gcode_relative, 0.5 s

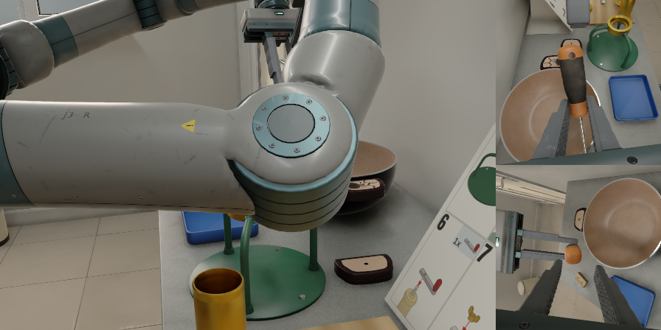R 619 36 286, 0 71 -71, 0 -71 -71, 50. L 624 135 212, 0 -62 -78, -99 -8 6, 26. Base. Camera 378 -755 383, 17 93 -32, 98 -19 -4

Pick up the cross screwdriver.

T2 G91 G1 X-3.8 Y-9.6 Z-2.4 A-1.8 B-2.1 C-2.5 S0.0
